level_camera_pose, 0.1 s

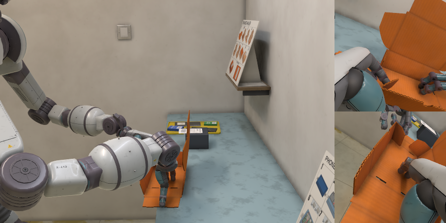R -24 631 1288, 4 100 1, 12 -1 99, 119, tips 22 -45 130, 30 159 130, 6 160 131. L -92 581 1523, 21 57 -79, -97 0 -25, 28, tips 22 -28 153, 21 -98 154, 9 -55 91. Base. Camera 1388, -1 24 97, 100 3 0
R494658572504600501512499599119t500500500i500500500m500500500 L477645631521557421403500475028t500500500i500500500m500500500 B500500500

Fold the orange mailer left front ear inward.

R493661571501600494511505599119t500502501m502488507 L477646629520557420403500475025t500497500i500501500m500500501
